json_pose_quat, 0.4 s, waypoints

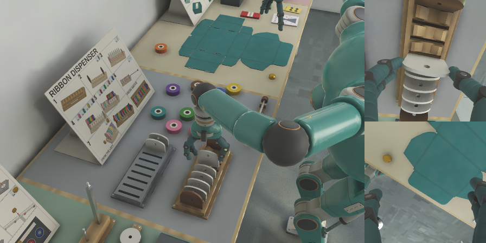R 379 -401 983, 0 0 -100, 57 -82 0, 126, tips 0 -75 146, 12 74 147, -12 74 147. L 459 311 870, -7 0 -100, -99 -8 7, 72, tips 0 42 145, 12 -38 147, -12 -54 147. Base. Camera 284 1079 1750, 23 -69 -68, -95 -31 -1
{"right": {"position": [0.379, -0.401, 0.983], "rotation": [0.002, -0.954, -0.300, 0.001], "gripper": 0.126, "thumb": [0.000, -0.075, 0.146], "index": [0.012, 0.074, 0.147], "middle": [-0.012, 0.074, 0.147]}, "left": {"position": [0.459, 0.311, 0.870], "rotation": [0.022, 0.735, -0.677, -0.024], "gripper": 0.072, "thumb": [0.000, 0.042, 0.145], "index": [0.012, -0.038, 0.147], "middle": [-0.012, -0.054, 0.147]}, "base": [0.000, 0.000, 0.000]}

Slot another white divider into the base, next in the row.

{"right": {"rotation": [0.001, -0.954, -0.301, 0.001]}, "left": {"position": [0.459, 0.311, 0.855], "rotation": [0.022, 0.735, -0.677, -0.025], "gripper": 0.057, "thumb": [0.000, 0.030, 0.144], "index": [0.012, -0.018, 0.144], "middle": [-0.012, -0.055, 0.147]}}
